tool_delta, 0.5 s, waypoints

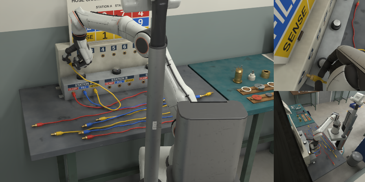R -321 756 1605, -68 73 11, 73 64 24, 0, tips 25 51 154, 26 82 156, 9 65 89, -14 62 79, -31 60 72. Base. Camera 926, 1 49 87, 100 -2 0

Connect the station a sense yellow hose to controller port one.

R508500503500500500499t502507497i501493497m500500500r499500499l500501500 B500500500
